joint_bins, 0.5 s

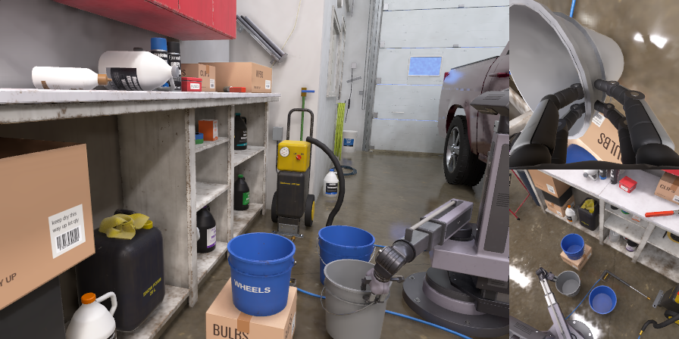R joints -67 91 134 -24 -109 -54, 380 538 260, 23 -45 -86, -39 76 -51, 1, tips 18 -9 146, 18 8 146, -18 4 146, -18 -11 147. Torso joints 142. Camera 344 1792 1004, 37 -90 -22, -92 -39 2

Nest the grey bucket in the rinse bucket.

126 130 130 122 123 128 0 128 128 128 128 128 129 128 128 128 128 128 128 168
